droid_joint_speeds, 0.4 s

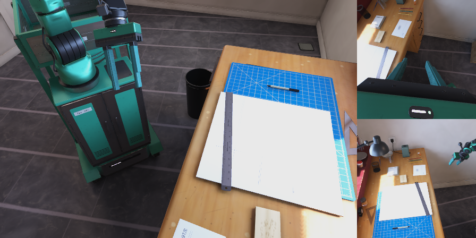R joints -15 -10 23 133 28 30 -124, 680 67 267, 56 -16 -81, -56 -80 -22, 64. Camera 1240 -35 714, -60 29 -74, 46 89 -2

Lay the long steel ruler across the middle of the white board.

[-0.08, 0.36, 0.07, -0.21, -0.17, -0.20, 0.29, 0.50]
